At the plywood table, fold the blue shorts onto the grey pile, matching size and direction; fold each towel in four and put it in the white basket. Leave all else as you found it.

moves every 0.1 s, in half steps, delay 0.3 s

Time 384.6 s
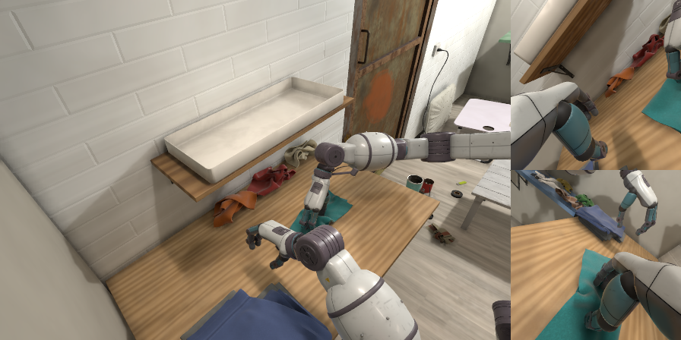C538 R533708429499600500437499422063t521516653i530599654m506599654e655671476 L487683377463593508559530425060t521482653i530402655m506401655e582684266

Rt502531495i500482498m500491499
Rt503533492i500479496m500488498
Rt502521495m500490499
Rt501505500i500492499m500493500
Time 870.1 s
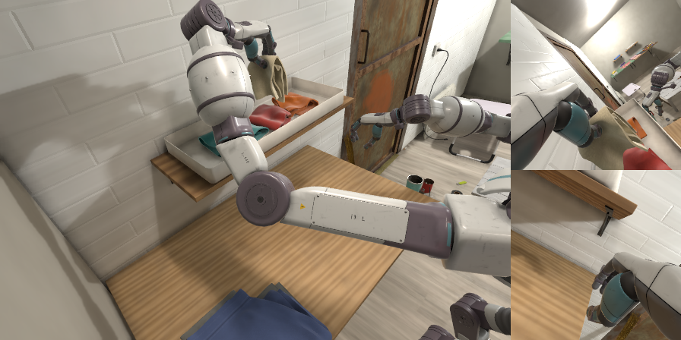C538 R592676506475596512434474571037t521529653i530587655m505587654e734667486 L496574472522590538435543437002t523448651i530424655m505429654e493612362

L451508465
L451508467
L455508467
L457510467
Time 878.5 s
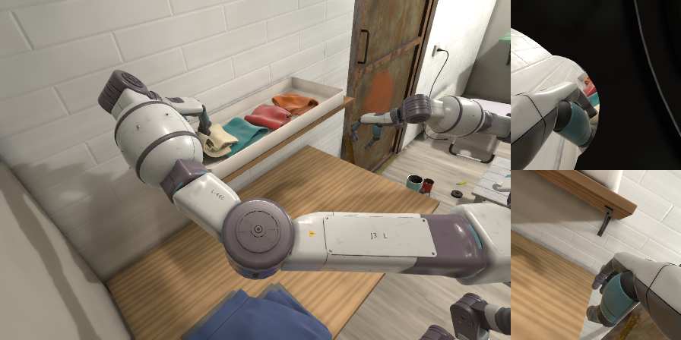C538 R592676506475596512434474571037t521529653i530587655m505587654e734666486 L445609427505598521430519431002t523450652i528425655m505430654e489600324

L517478514506494497500e501496488
L520472516508492497500e502492482
L522472516508492497500
L522472516508492497500
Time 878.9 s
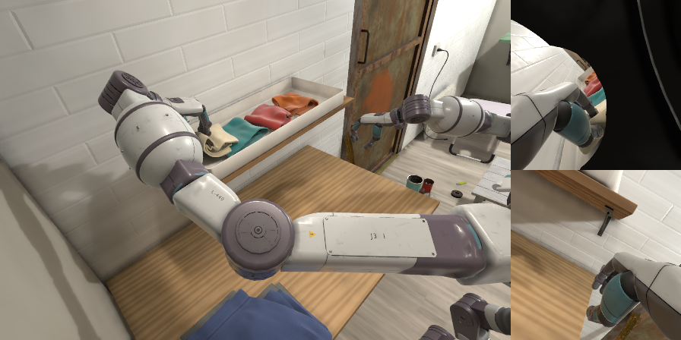C538 R592676506475596512434474571037t521529653i530587655m505587654e734666486 L445609428505597522431520431002t523450652i530425655m505430654e489601323

L522474518508492497500
L524472523508494497500
L526474525506498497500
L527474527507500495500
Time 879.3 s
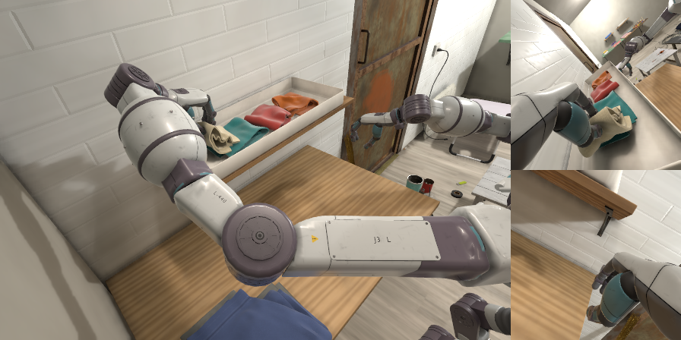C538 R592676506475596512434474571037t521529653i530587655m505587654e734666486 L450603432506596528435525428001t523450652i530425655m505430654e489600320

L527474529507500495500
L527474529
L527472529504500496500
L529472527507500495500
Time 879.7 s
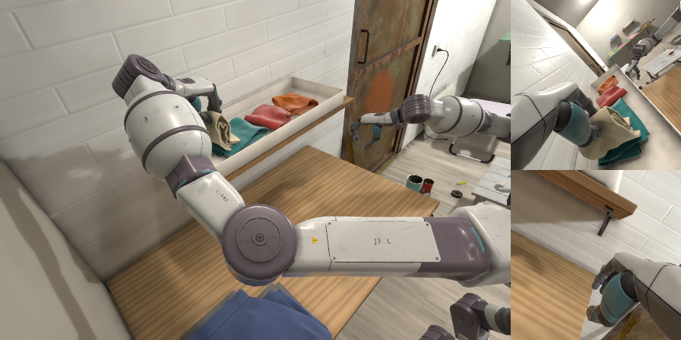C538 R592676506475596512434474571037t521529653i530587655m505587654e734666486 L455598437507594532438530428001t523449651i530425655m505430654e489599320

L527476527507500495500e501490506
L527482529504500496500
L529486531504500496500
L531490531504500496500
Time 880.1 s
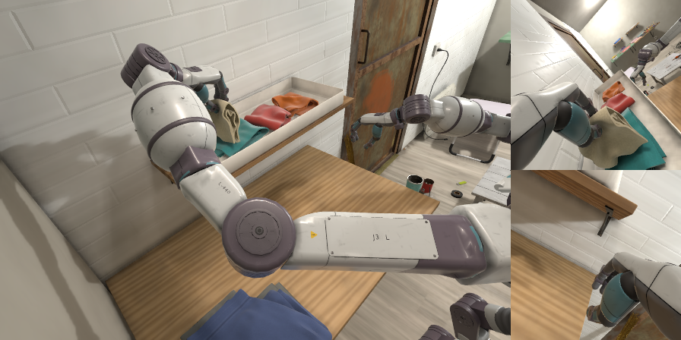C538 R592676506475596512434474571037t521529653i530587655m505587654e734666486 L461592443510593536439534429001t523449651i530425655m505430654e489599323

L529492529504500496500
L527490529504500496500
L525492527504500496500
L525492527504500496500
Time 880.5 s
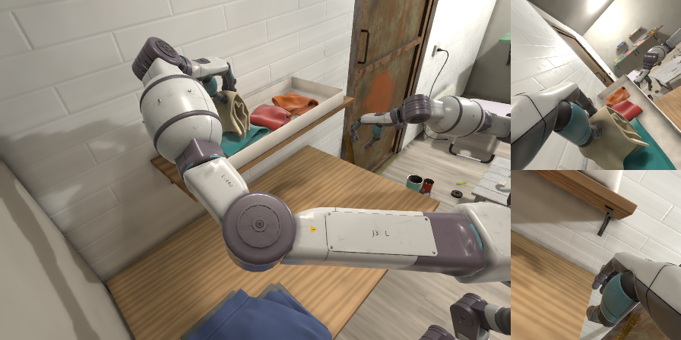C538 R592676506475596512434474571037t521529653i530587655m505587654e734666486 L467589449512592538440538429001t523449651i530425655m505430654e489598326

L522494524504500496500
L514496516
hold
hold
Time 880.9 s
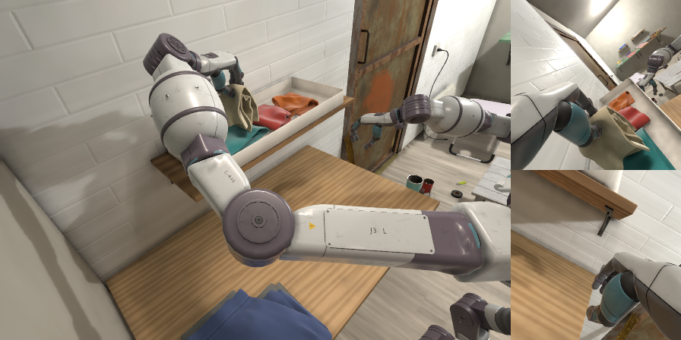C538 R592676506475596512434474571037t521529653i530587655m505587654e734666486 L472587455514590541441541430001t523449651i530425655m505430654e489598328

hold
hold
hold
hold
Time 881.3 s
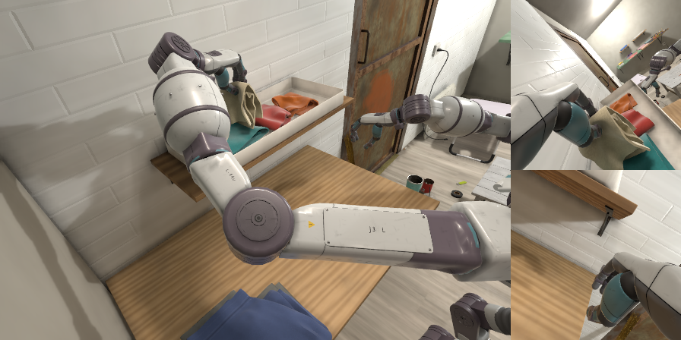C538 R592676506475596512434474571037t521529653i530587655m505587654e734666486 L474586458515590542441542431001t523449651i530425655m505430654e489598329

hold
hold
L504510502e501498494
L505520507502502500500
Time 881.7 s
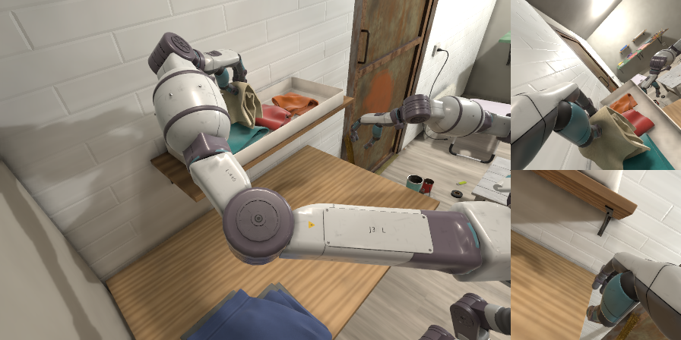C538 R592676506475596512434474571037t521529653i530587655m505587654e734666486 L474586458515590542441542431001t523449651i530425655m505430654e489598329

L505526507
L502526504
L498528498
L493526491
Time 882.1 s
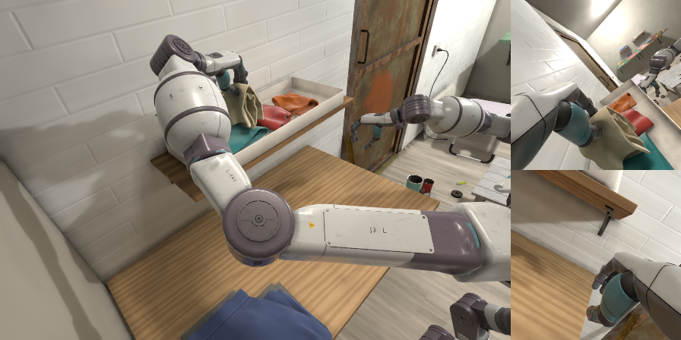C538 R592676506475596512434474571037t521529653i530587655m505587654e734667486 L475588458515590542441542431001t523449651i530425655m505430654e489598328

L488522485
L482516480
L478512478
L478514476
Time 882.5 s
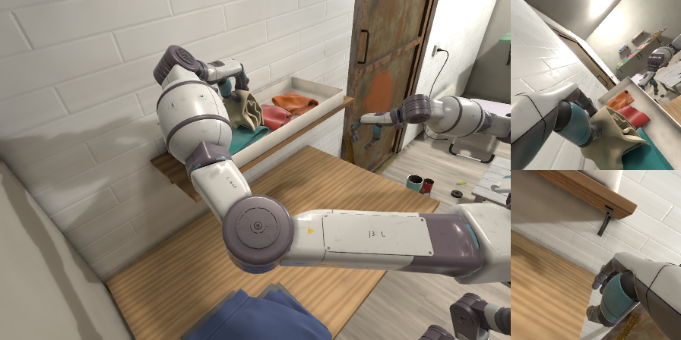C538 R592676506475596512434474571037t521529653i530587655m505587654e734667486 L475594458515589542441542432001t523449651i530425655m505430654e489601326

L478516476e500502482
L478516476
L478514476
L478520476
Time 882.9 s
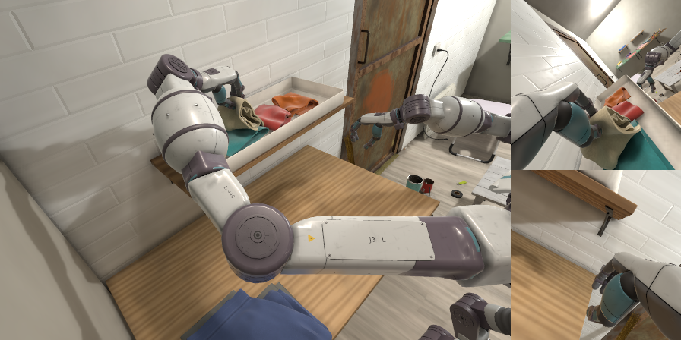C538 R592676506475596512434474571037t521529653i530587655m505587654e734667486 L471597453515589542441543432001t523449651i530425655m505430654e488603323

L478518476
L478520476
L478518476
L478518476
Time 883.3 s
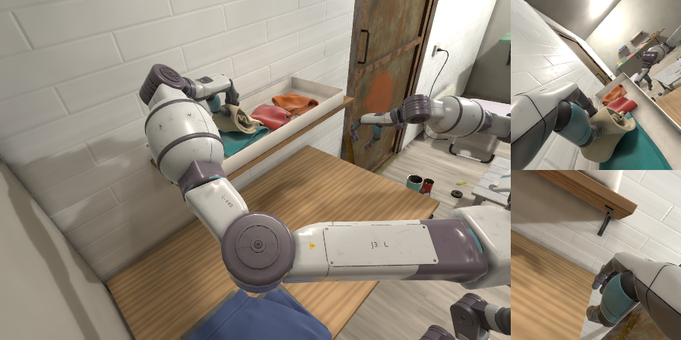C538 R592676506475596512434474571037t521529653i530587655m505587654e734666486 L466600448515589542441543432001t523449651i530425655m505430654e488604320

L478518476
L480518478
L480516478e499500486
L480514480
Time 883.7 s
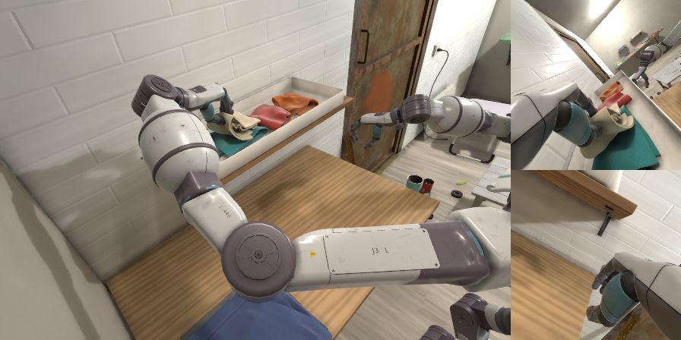C538 R592676506475596512434474571037t521529653i530587655m505587654e734666486 L462604443515589543441543432001t523449651i530425655m505430654e488607316

L480514478498500500500
L480514480
L482512480498500502500
L484512480498500504500
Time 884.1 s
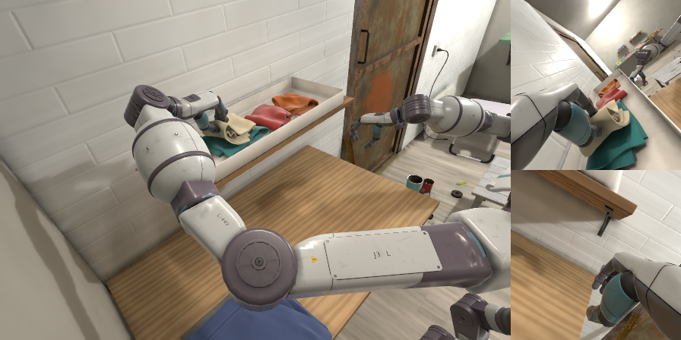C538 R592676506475596512434474571037t521529653i530587655m505587654e734666486 L458608438516589542441543432001t523449651i530425655m505430654e489607314

L484510480496500504500
L484508482494500503500
L489506491496500504500
hold
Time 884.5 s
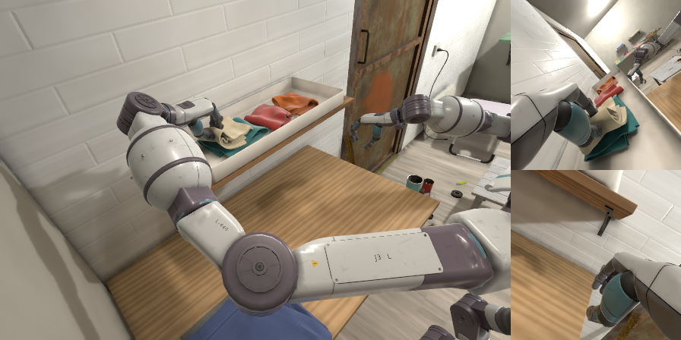C538 R592676506475596512434474571037t521529653i530587655m505587654e734666486 L454611434515590541440541431001t523449651i530425655m505430654e489608312

L500500500
hold
hold
hold
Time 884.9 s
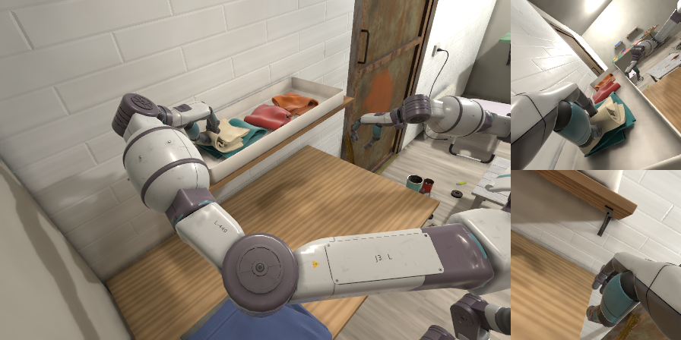C538 R592676506475596512434474571037t521529653i530587655m505587654e734666486 L451612432513591539439538430001t523449651i530425655m505430654e489608312

L493500491493500505500
L484498480487498511500
L482494476482498514500
L484496476482500514500
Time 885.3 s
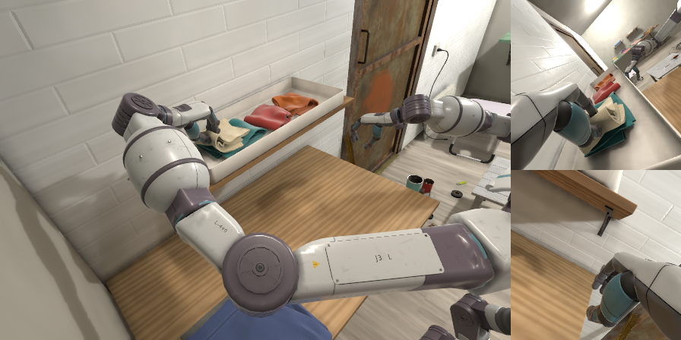C538 R592676506475596512434474571037t521529653i530587655m505587654e734666486 L451612431512592538439538430001t523449651i530425655m505430654e489608312

L490498485
L495500493496500504500
L498500500
hold
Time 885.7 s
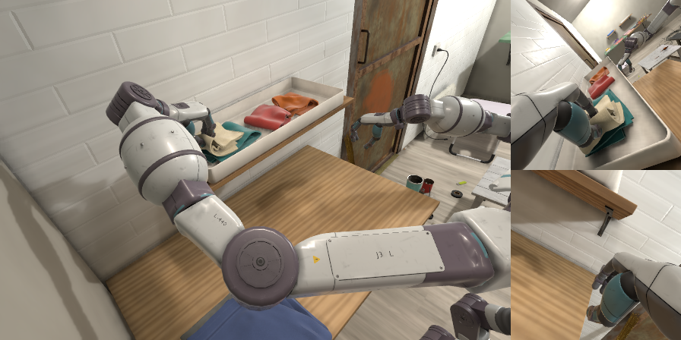C538 R592676506475596512434474571037t521529653i530587655m505587654e734666486 L448611426504596528437524426001t523449651i530426655m505431653e489605313

hold
Re500500502 L509500511502500498500e500494498
L518502522504500496500
L523502529509500495500
L523502527509500493500
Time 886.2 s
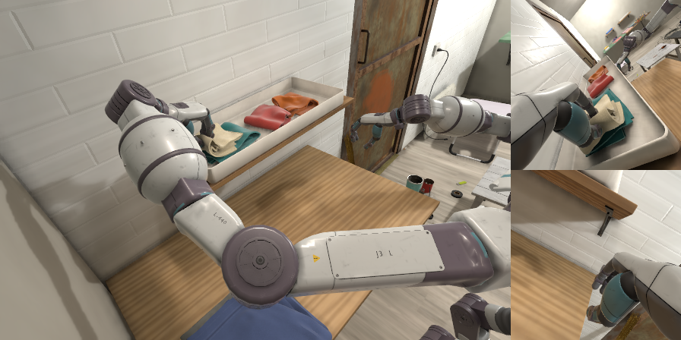C538 R592676506475596512434474571037t521529653i530587655m505587654e734666486 L447611426503596527437523426001t523449651i530426655m505431653e489605313

L514502516507500495500
hold
hold
L500500502502502498500t502473488
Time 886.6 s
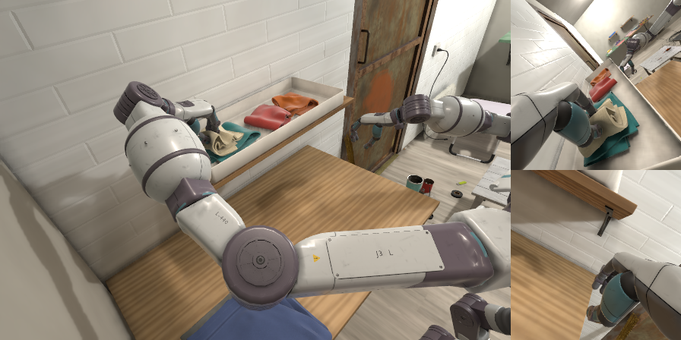C538 R592676506475596512434474571037t521529653i530587655m505587654e734666486 L452612431506595532438528427001t523449651i530425655m505431653e489605313

L500498502t501480492i499519493m501506497
Lt499498499i500507498m501498500
L500496500496500502500t498506502i500503500m501497501
L498496498494500503500t498511502i500499499m501493501
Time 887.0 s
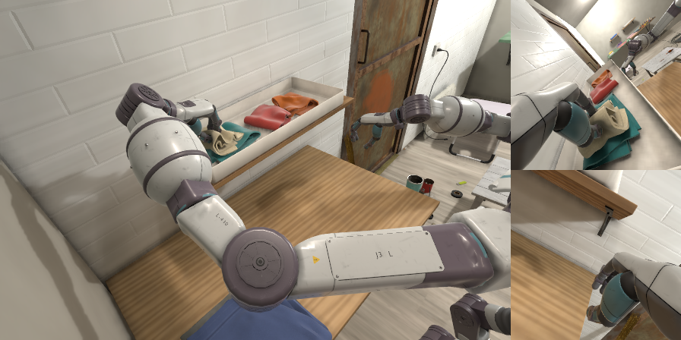C538 R592676505475596512434474571037t521529653i530587655m505587654e734666486 L452611432508594533438531428001t523449651i530425655m505431653e489606313

L498494498493500505500t498508502i500501499m500496501
L496494496493500505500t499509500i500497499m500495500
L497492494493500507500t500503500i500499500m500499500
L495492493493500507500t500503499i500496500m500497500
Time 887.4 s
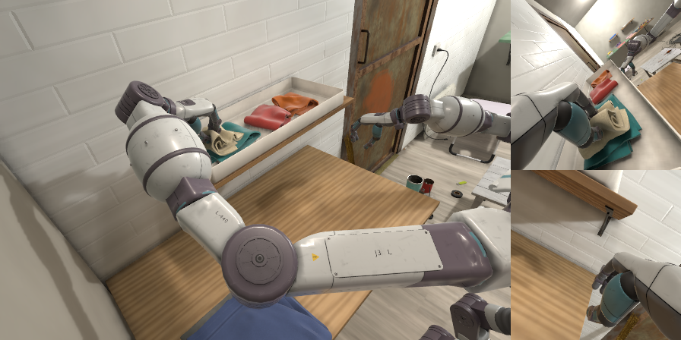C538 R592676506475596512434474571037t521529653i530587655m505587654e734666486 L452611432507595531437529428009t522456653i530426655m506427654e489605314

L494494495493500505500t501504500i500494500m500495500
L496496498496500504500t501507500i500491500m500491500
Lt500510500i500489500m500489500
Lt500509500i500491500m500491500
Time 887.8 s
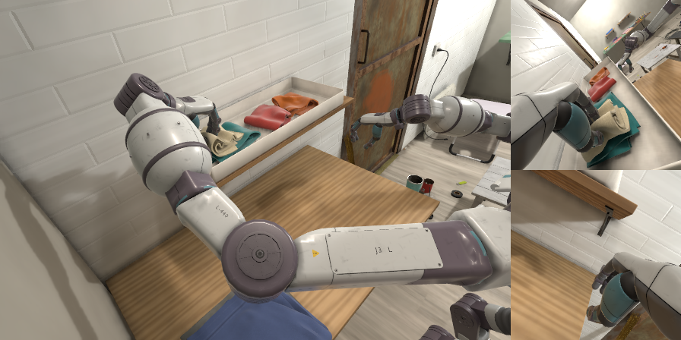C538 R592676506475596512434474571037t521529653i530587655m505587654e734666486 L451609431503596527436522426019t521462653i530424654m506423655e489603315

hold
hold
hold
L495498491498496504500
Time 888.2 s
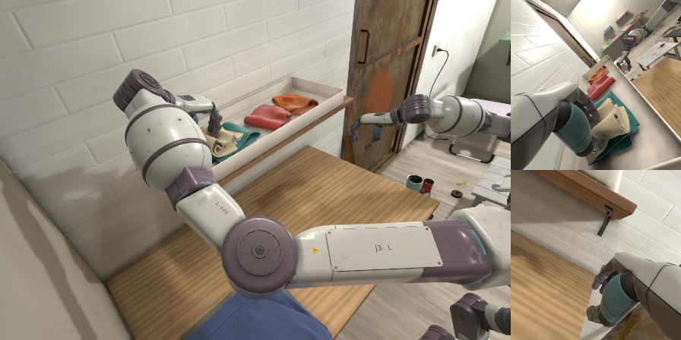C538 R592676506475596512434474571037t521529653i530587655m505587654e734666486 L450609430501597525436520426040t521472653i530412654m506412655e489603316

L488496481495490510500
L483490470493488511500
L477486465495486510500
L475484465497484508500
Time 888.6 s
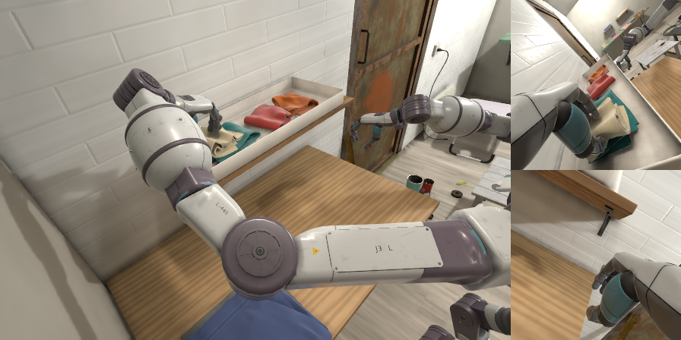C538 R592676506475596512434474571037t521529653i530587655m505587654e734666486 L449609429499597524437518424044t521474653i530410654m506410655e489602316

L475486465497484508500e505490468
L477488467499486506500
L481484472502486504500
L490476483506482501500
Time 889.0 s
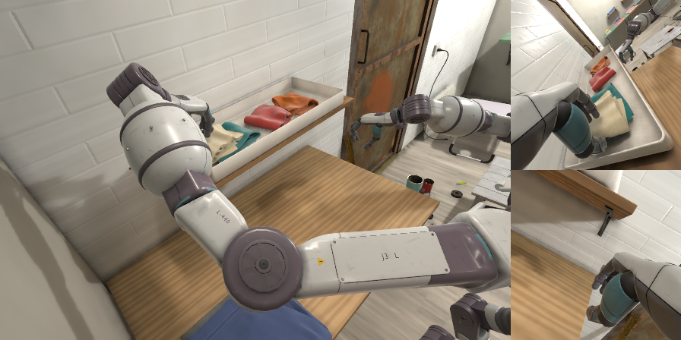C538 R592676506475596512434474571037t521529653i530587655m505587654e734666486 L444606422490597520444511418044t521474653i530410654m506410655e490602310

L499464494508478497500
L508456505511472493500
L517454514511472493500
L513470511507480495500
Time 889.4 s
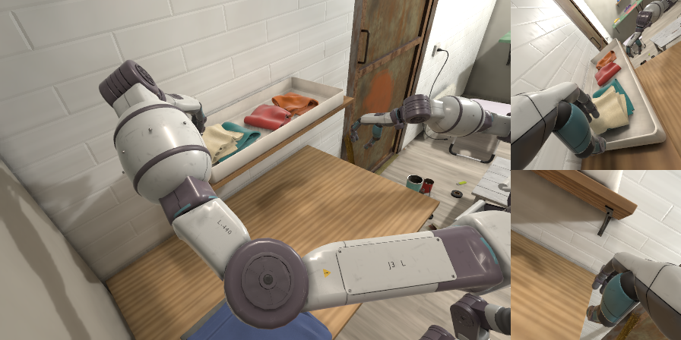C538 R592676506475596512434474571037t521529653i530587655m505587654e734666486 L441602417486597521455512412044t521474653i530410654m506410655e491601304

hold
hold
hold
hold
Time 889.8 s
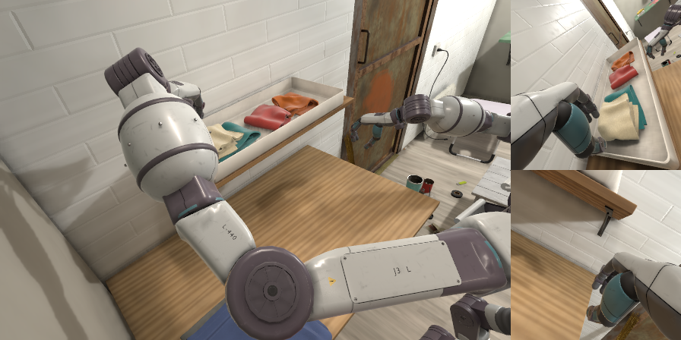C538 R592676506475596512434474571037t521529653i530587655m505587654e734666486 L443594419486596523470519406044t521474653i530410654m506410655e492600301

L508504505498504502500t500497500i500501500m500502500
L513510507495508506500t500495500i500504500m500505500
L517514512495510506500t500494500m500505500
L517516512495510506500t500495500i500504500m500505500
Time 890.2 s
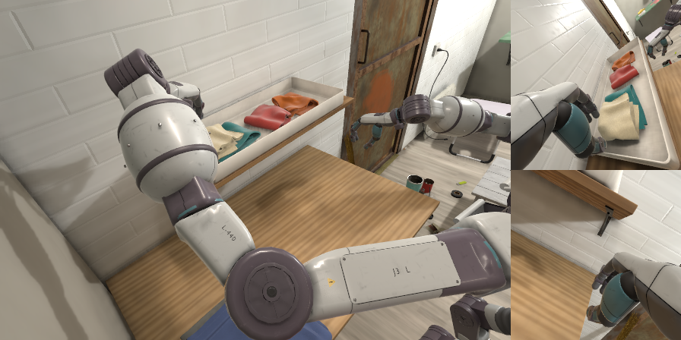C538 R592676506475596512434474571037t521529653i530587655m505587654e734666486 L443595419486596524470519406044t521474653i530410654m506410655e492601301

L519516512493512505500t500496500i500504500m500505500
L519516512493512505500t500496500i500505500m500505500
L519516514493512505500t500496500m500505500e499494512
L519516514493510505500t500496500i500505500m500505500e499494510
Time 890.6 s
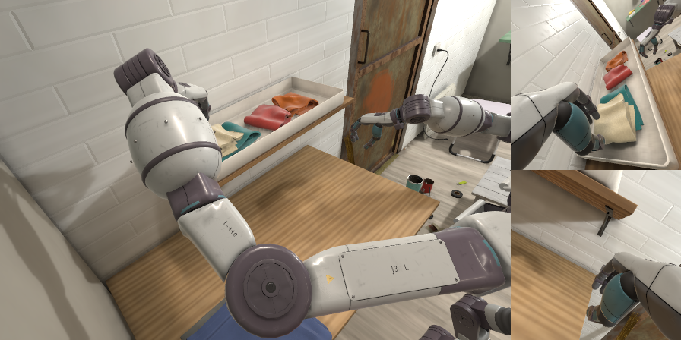C538 R592676506475596512434474571037t521529653i530587655m505587654e734666486 L447598422484596521463514408033t522468653i530414654m506415655e491601302

L519518512494506503500t500496500i500504500m500505500e499496506
L515520512494502503500t500496500i500505500m500505500
L513520509494500503500t500495500i500504500m500505500
L513520509t500495500i500504500m500505500
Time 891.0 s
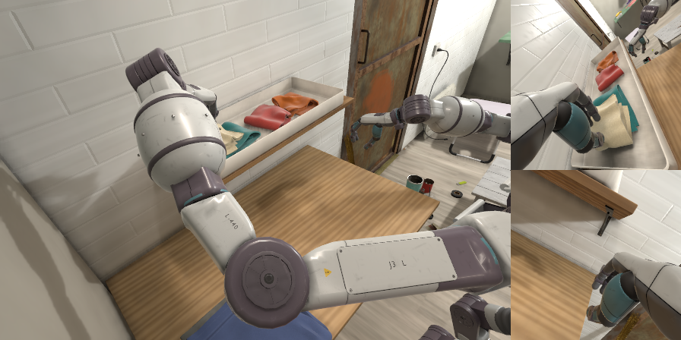C538 R592676506475596512434474571037t521529653i530587655m505587654e734666486 L450601424482597518455508411022t522464653i530420654m506422655e491600304

L511518507496500502500t500495500i500504500m500505500
L509518507496500502500t500495500i500504500m500503500
L508518505i500505500
L504520500t500497499i500502499m500501499
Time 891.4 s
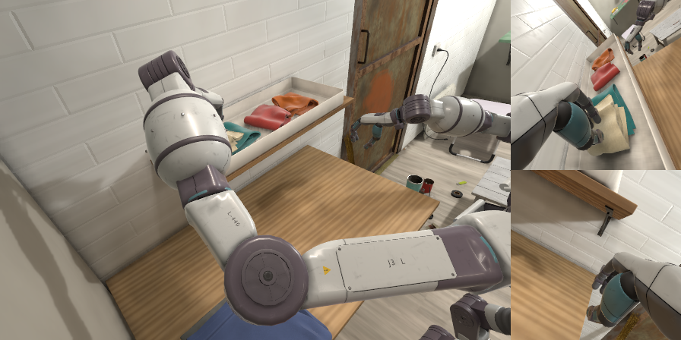C538 R592676506475596512434474571037t521529653i530587655m505587654e734666486 L453605426480597515455504411011t522458653i530425654m506428655e491600305

L500518498500500500500t500492498i500505499m500503499
L496514496t499500500i500501500m499500500
L493508491t499500500
L489504487t500497499i500502499m500501499
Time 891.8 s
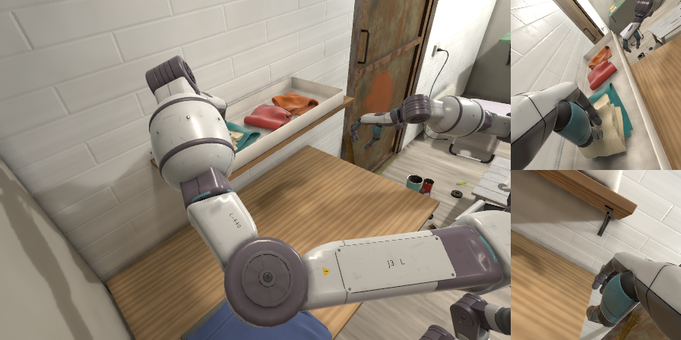C538 R592676506475596512434474571037t521529653i530587655m505587654e734666486 L454609426479597513455502411003t522453653i530430654m506431654e491601304

L488502485t501494498i500503499m501503499
L488500485t500496499i500502499m501502499
L488500485t500499500
L488500485t500501500i499500500
